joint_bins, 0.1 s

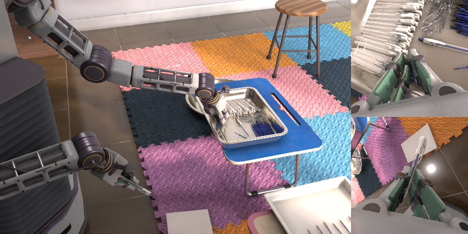R joints 38 14 -64 86 53 -63 -117, 503 145 416, 6 53 -84, -11 -84 -54, 8. L joints 21 26 20 49 -10 -60 58, 527 745 301, 9 50 -86, 99 -17 1, 12. Torso joints 15. Camera 1121 -551 1252, -45 70 -56, 86 52 -3

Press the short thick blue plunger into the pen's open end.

128 128 128 128 128 128 128 0 128 128 128 128 128 128 128 27 128
